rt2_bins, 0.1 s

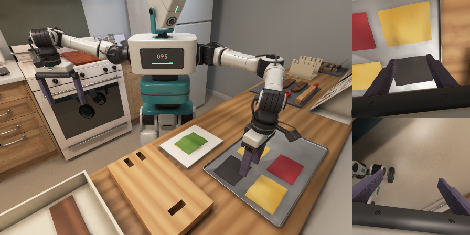R 317 -409 197, 0 0 -100, 0 -100 0, 128. L 563 329 75, -1 -1 -100, 69 -73 0, 71. Base. Camera 1004 86 565, -84 -2 -55, -2 100 -1

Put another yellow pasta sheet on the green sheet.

0 128 128 128 128 128 128 0 137 138 128 128 128 128 113 128 128 128
